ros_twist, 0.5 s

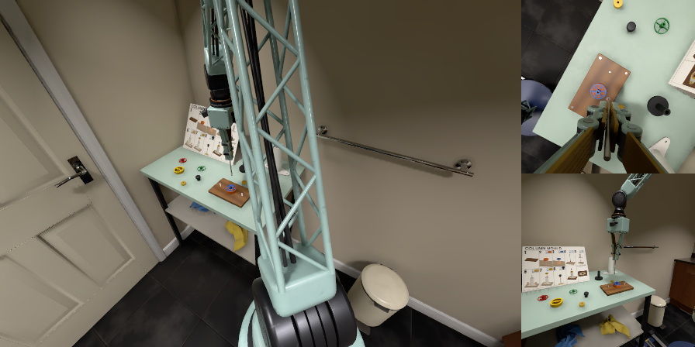R 552 -439 222, 0 -2 -100, 39 -92 2, 5. Camera 25 138 740, 41 -66 -63, -85 -53 0

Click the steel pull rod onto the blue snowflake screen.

twist: {linear: {x: -0.011, y: 0.043, z: -0.064}, angular: {x: 0.01, y: 0.00, z: 0.00}}
gripper: {position: 0.000}
